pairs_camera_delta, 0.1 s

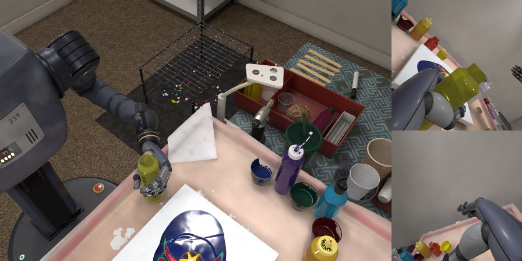R -185 326 487, 80 -24 54, 57 56 -60, 96, tips 15 -12 123, 21 106 124, 4 106 125, -13 107 122, -28 104 102. L -132 144 899, -42 75 -52, -91 -31 28, 4, tips 16 -31 121, 19 -56 124, 4 -45 121, -12 -51 121, -28 -67 110. Camera 915, -2 -60 -80

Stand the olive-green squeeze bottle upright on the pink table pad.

R: position x=+0 y=+0 z=+0 | L: position x=+0 y=+2 z=+2 rotation rx=+0.3 ry=+0.2 rz=+0.0 grip=-4 thumb thumb_x=+2 thumb_y=-25 thumb_z=-9 index index_x=+1 index_y=+16 index_z=-5 middle middle_x=+0 middle_y=+0 middle_z=+0 ring ring_x=+0 ring_y=+1 ring_z=+0 little little_x=+1 little_y=+1 little_z=+0
